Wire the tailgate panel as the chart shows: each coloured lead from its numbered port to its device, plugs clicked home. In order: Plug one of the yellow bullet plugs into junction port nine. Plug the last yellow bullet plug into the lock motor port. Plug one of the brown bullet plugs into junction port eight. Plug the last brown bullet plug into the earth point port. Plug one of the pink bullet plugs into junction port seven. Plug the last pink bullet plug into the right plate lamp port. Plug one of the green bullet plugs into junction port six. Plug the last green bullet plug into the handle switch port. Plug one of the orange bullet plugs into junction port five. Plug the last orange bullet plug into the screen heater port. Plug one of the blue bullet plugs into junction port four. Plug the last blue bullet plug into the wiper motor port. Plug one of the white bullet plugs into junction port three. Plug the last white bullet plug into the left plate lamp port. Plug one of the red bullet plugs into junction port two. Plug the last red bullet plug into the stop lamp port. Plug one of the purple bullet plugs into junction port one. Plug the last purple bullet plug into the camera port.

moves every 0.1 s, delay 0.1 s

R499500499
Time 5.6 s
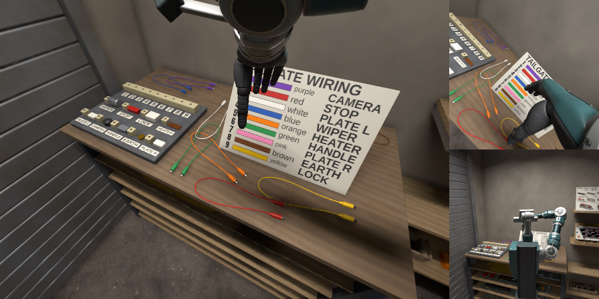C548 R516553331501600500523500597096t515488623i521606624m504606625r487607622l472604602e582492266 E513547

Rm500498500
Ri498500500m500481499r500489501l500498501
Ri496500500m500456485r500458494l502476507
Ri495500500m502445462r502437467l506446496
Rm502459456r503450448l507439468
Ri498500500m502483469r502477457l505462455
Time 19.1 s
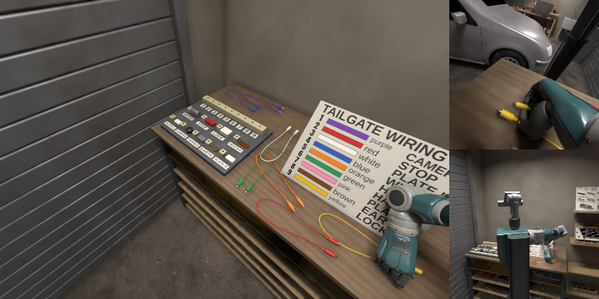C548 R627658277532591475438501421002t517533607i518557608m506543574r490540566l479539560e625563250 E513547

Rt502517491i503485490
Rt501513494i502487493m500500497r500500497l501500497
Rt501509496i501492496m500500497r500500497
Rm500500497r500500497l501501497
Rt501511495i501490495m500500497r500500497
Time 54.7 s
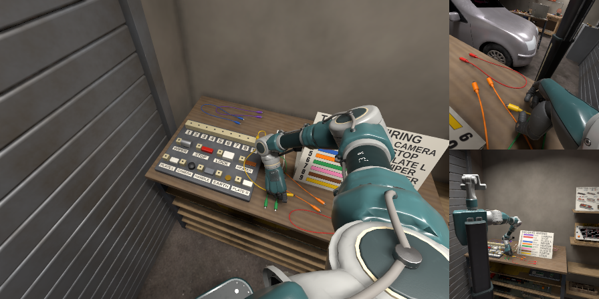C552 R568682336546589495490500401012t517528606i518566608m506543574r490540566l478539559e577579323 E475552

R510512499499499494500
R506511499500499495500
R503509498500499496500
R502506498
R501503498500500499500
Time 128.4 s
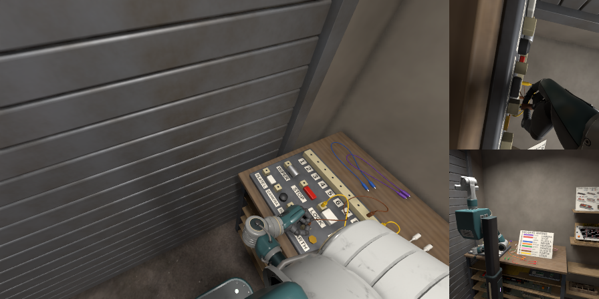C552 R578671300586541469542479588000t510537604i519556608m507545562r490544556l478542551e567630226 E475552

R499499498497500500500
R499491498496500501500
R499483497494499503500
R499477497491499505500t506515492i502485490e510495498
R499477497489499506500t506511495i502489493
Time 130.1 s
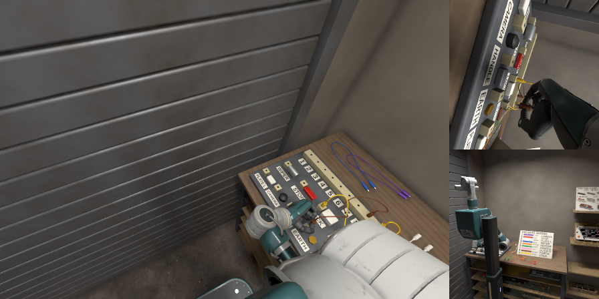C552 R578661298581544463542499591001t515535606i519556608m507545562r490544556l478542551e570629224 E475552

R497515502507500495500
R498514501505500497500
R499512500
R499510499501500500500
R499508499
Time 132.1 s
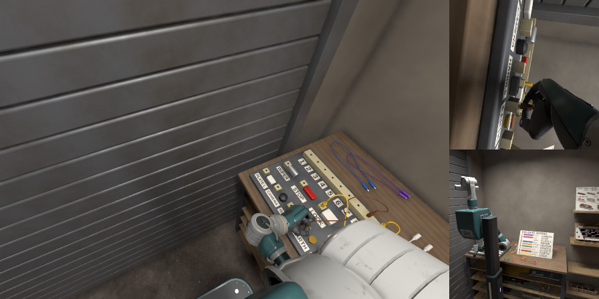C552 R578671300580551468543488589000t513536605i518557608m507545562r490544556l478542551e568629223 E475552

R499509498
R499508499
R498507499
hold
hold
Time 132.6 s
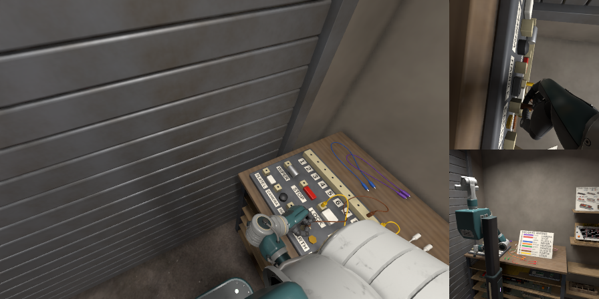C552 R578673300579553469544488589000t512536605i518557608m507545562r490544556l478542551e568629223 E475552

R499505499499500500500t507515492i503484490m500500501r500499501
R499503499500500500500t507507497i502493495m500499505r500498504l501499503
R499502500t505497501i500504499m500500507r500497507l501498507
R499500500t504493501i498509500m500499509l500498505
R498499500t504493501i498509500m500499508r500499504
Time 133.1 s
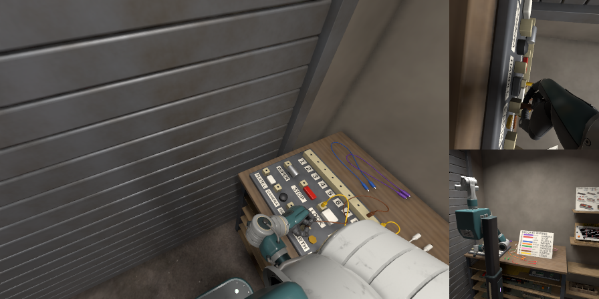C552 R578673300579553469544487589005t516533606i519561607m507544569r490541562l479540556e568629223 E475552

R498497500t503493501m500498505r500500504l500500502
R498494500t501498500i500502500m499500504r500500503
R497490501e503500503
R494483502t499501500i500499500m500501501r500500501l500500501e503500504
R491474504501500501500
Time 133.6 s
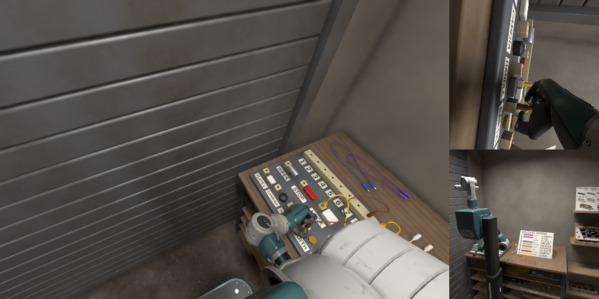C552 R576668300579553469544488589012t518528606i518567607m506543575r490540566l478540558e568629223 E475552

R491461506502500503500m500500499
R492451509502500506500
R492444517503501508500l501500501e499507519
R492442527504501510500e495512535
R492444537504500510500e490516551
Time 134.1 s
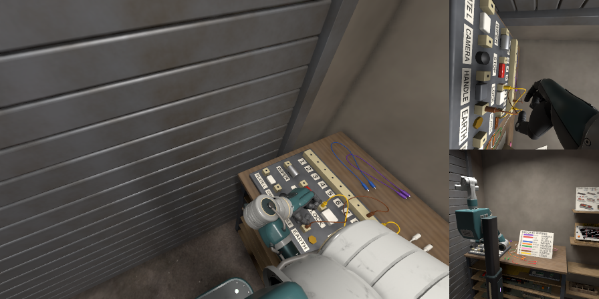C552 R572644308572564471546489588011t517528606i518566607m506543574r490540566l479539560e567631231 E475552

R492448542504500509500e481516561
R493449543504501509500e468515566
R495447542504501509500e465508570
R499445538505501510500e460500573
R504443534505500510500e454492574
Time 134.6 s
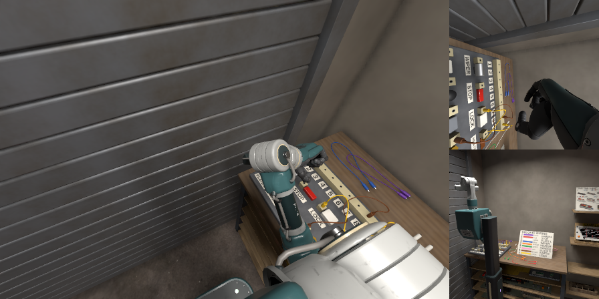C552 R570617329559577475549491587011t517528606i518566607m506543574r490540566l479540560e552637265 E475552

R509441528505500511500e450482575
R515439522506501510500e454470577
R526441510507501511500e461460574
R537445497507501512500e470450571
R548454485507501513500e484443566
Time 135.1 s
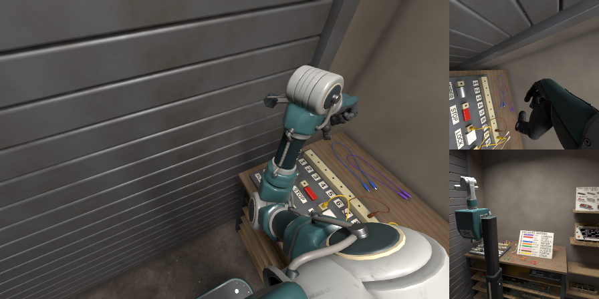C552 R580588339540590483552493585011t517528606i518566607m506543574r490540566l479540560e531620303 E475552

R555465477507501513500e499438560
R559478469508502515500e511432554
R560487467510502517500e519424550
R561493484511502517500e523415542
R562495506510503517500e527410531
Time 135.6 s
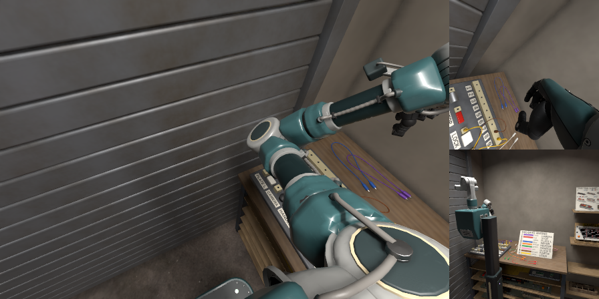C552 R608578328512599498555495583011t517528606i518566607m506543574r490540566l479540560e536582331 E475552

R561496524508503515500e527412519
R559496532508502513500
R558496536508502511500
R559496535508503511500e550458492
R559496535508503511500e554459486
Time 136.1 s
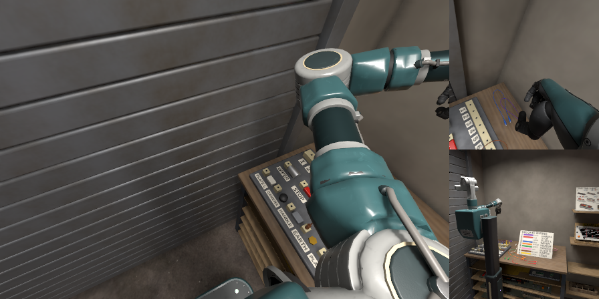C552 R640576347483598513559499581011t517528606i518566607m506543574r490540566l479540560e556549334 E475552

R557495534508503510500
R551496530507503509500
R543496526507503508500
R531497518505502506500
R521497511504502503500
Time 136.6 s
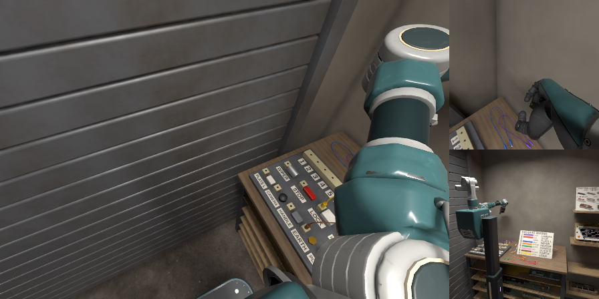C552 R660575360469593522561501579011t517528606i518566607m506543574r490540566l479540560e581541323 E475552

R511497504
R503498500501501500500
hold
hold
hold
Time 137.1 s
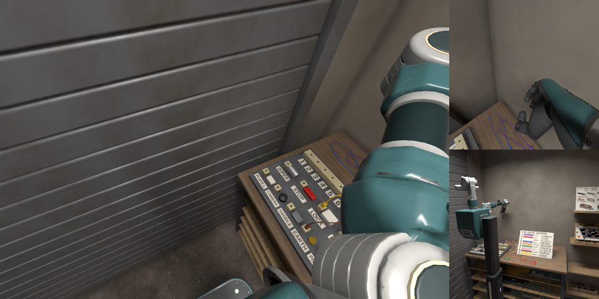C552 R663574362469592524562500579011t517528606i518566607m506543574r490540566l479540560e585541322 E475552

hold
R500499497
R500499496
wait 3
B499500500
B495500500
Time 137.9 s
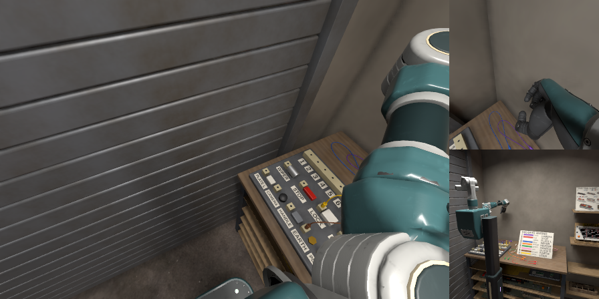C552 R664574362469592524562500579011t517528606i518566607m506543574r490540566l479540560e585541321 E475552

B490500500
B484500500
B479500500
B473500500
B468500500
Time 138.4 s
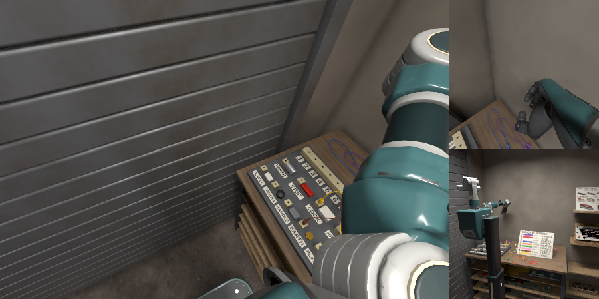C552 R664574361469592524562500579011t517528606i518566607m506543574r490540566l479540560e586541319 E475552

B463501500
B459501500
B455501500
B450500500
B446500500
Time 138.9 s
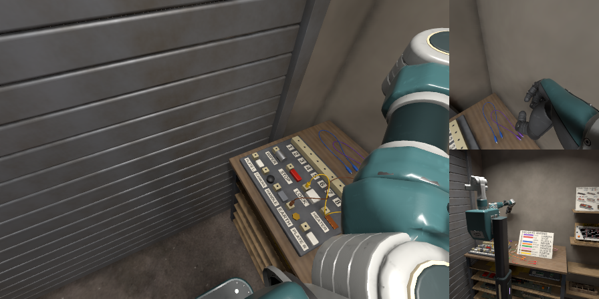C552 R664574361469592524562500579011t517528606i518566607m506543574r490540566l479540560e586541318 E475552

B443500500
B440501500
B437501500
B435501500
B433500500
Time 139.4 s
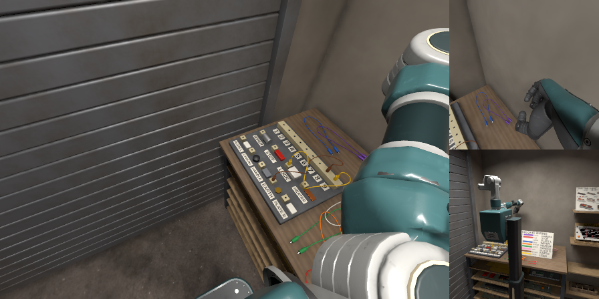C552 R664574362469592524562500579011t517528606i518566607m506543574r490540566l479540560e586541318 E475552

B431500500
B430500500
B430501500
B430501500
B431500500
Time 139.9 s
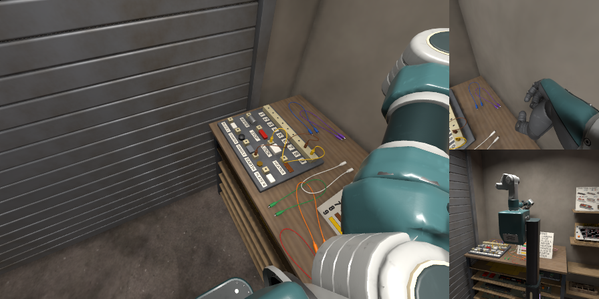C552 R664574362469592524562500579011t517528606i518566607m506543574r490540566l479540560e585541321 E475552

B432500500
B433500500
B434501501
B436501501
B439501500
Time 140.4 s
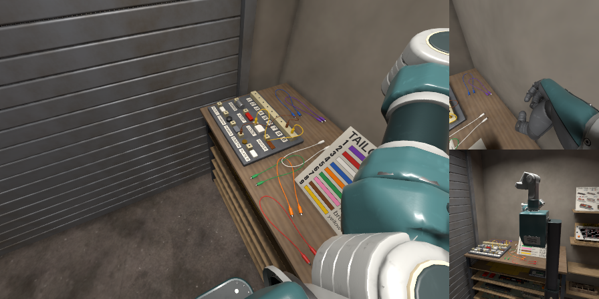C552 R664574362469592524562500579011t517528606i518566607m506543574r490540566l479540560e586541319 E475552

B442500500
B446500500
B450500500
B454501500
B458501500
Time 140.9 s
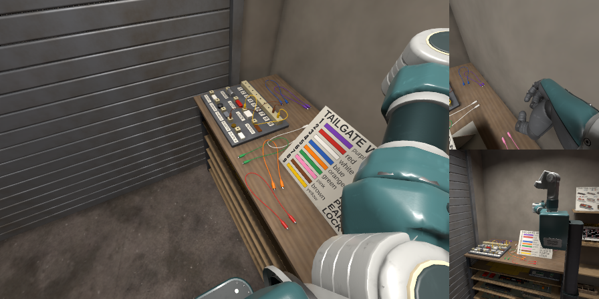C552 R664574362469592524562500579011t517528606i518566607m506543574r490540566l479540560e585541320 E475552

B462500500
B467500500
B472500500
B478500500
B484500500
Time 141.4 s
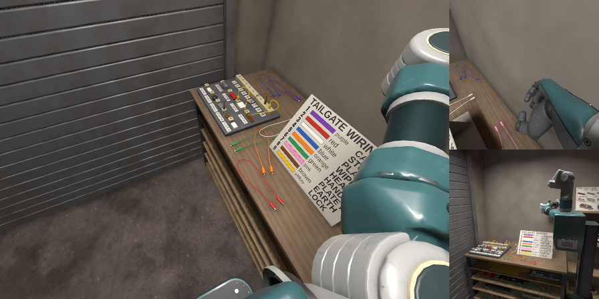C552 R664574362469592525562500579011t517528606i518566607m506543574r490540566l479540560e585541321 E475552

B489500500
hold
hold
hold
hold
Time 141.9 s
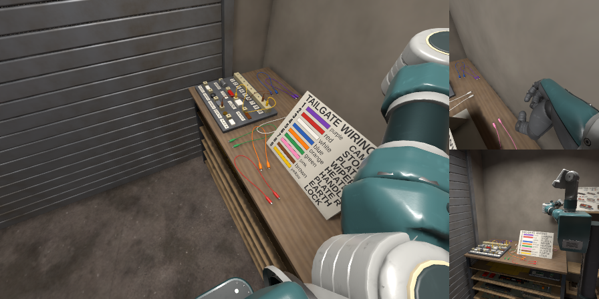C552 R663574362469592524562500579011t517528606i518566607m506543574r490540566l479540560e585541322 E475552

hold
hold
hold
hold
hold
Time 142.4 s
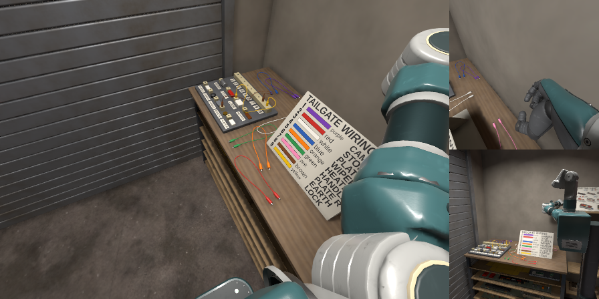C552 R664574362469592524562500579011t517528606i518566607m506543574r490540566l479540560e585541321 E475552

R500500498501501500500e504509498
R501501498501502500500e507512498
R502502497501503500500e507517498
R502502497501504501500e506519498
R503501497501504501500e508523496
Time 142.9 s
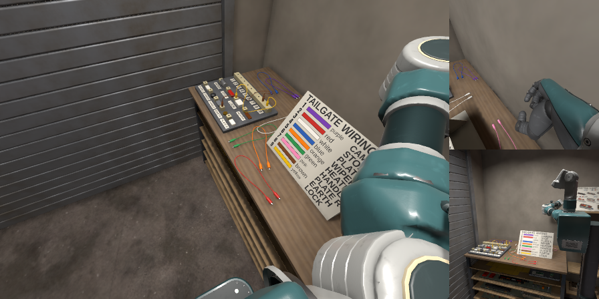C552 R664574362469591526564499577011t517528606i518566607m506543574r490540566l479540560e585546322 E475552

R503501497502504500500e509525496
R503500496502503499500
R502498496502503499500
R500498497502502499500
R498497497502501499500
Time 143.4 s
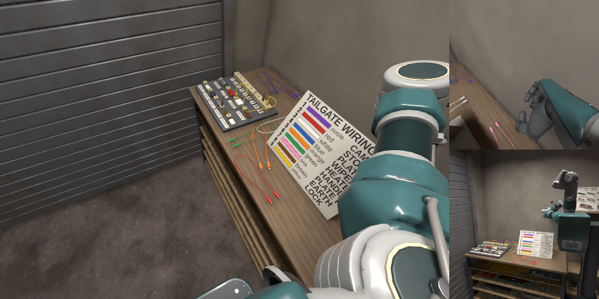C552 R666575361472591531569497572011t517528606i518566607m506543574r490540566l479540560e586553322 E475552

R497496498
R495495498501499499500
R493495499500498499500
R491495499500497499500
R489496500499497500500
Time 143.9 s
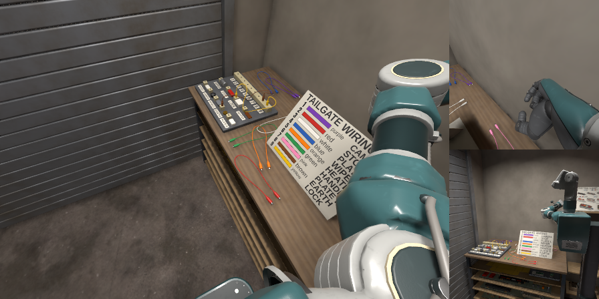C552 R664573361473591531568495573011t517528606i518566607m506543574r490540566l479540560e584552323 E475552

R488497499498496500500
R487498499498496500500
R488499499498496500500
R489500500498497501500
R491500499498497501500
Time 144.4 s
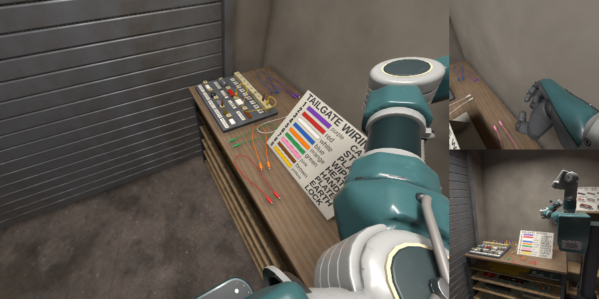C552 R659572362471592527563497578011t517528606i518566607m506543574r490540566l479540560e582553325 E475552

R493500498
R495499498499498500500
hold
hold
hold
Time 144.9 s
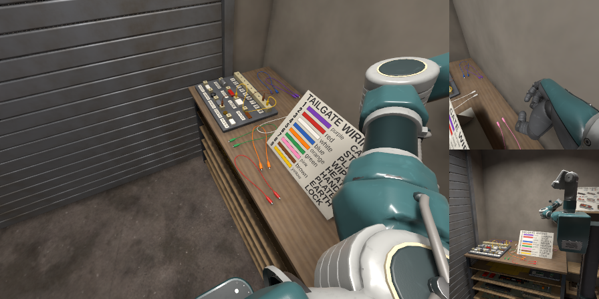C552 R656572362469592524560500580011t517528606i518566607m506543574r490540566l479540560e581553325 E475552

hold
hold
R499501498
R498503498
hold
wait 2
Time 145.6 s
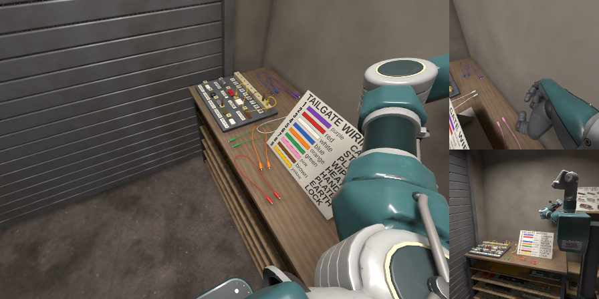C552 R656573362469592524560500580011t517528606i518566607m506543574r490540566l479540560e581553325 E475552

hold
R500500498
R500501498500501500500
R501502498500502500500e505506497
R502502498500503501500e506509496
R503504497500504501500e508510496
R504505496500504501500e507509496
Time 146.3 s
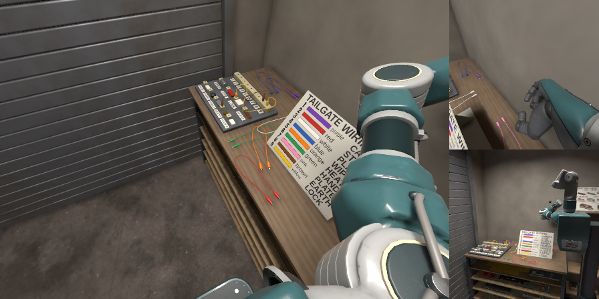C552 R657575362469592524563500578011t517528606i518566607m506543574r490540566l479540560e582557324 E475552

R505506496500505501500e507513495
R506505496500505501500e509515493
R507507495500506501500e509516493
R508507495500507501500e510517492
R509507495500508501500e512519490
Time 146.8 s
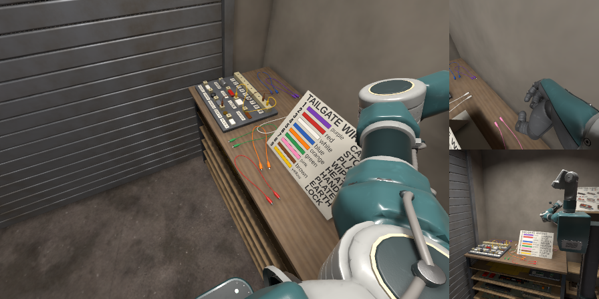C552 R660578361470591527570502572011t517528606i518566607m506543574r490540566l479540560e584564322 E475552

R510506494501508501500e513520488
R510506492501508502500e513519487
R510505492501508502500e513518486
R510503492501508501500e515518484
R511502492501509501500e515518482
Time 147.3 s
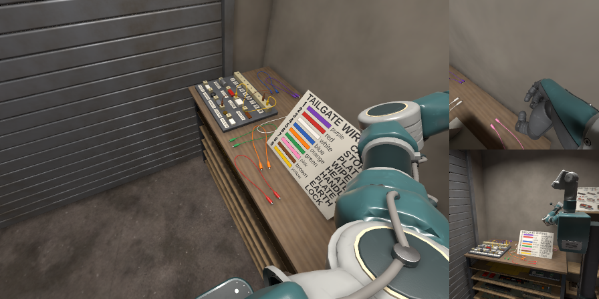C552 R666582359472590532579503561011t517528606i518566607m506543574r490540566l479540560e589575316 E475552

R511501491502509501500e516517481
R511499491502508501500e517514480
R510496492502508501500e518513478
R509495493502508501500e518511477
R508493493503508501500e519509476
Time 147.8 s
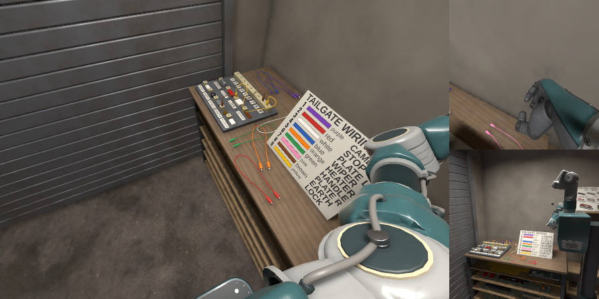C552 R672582356475589538588504548011t517528606i518566607m506543574r490540566l479540560e597583306 E475552

R506491494503507502500e518506475
R504490496503506502500e518504475
R502489497503506502500e518501476
R500489499503505503500e517499476
R498488501502504503500e517495477
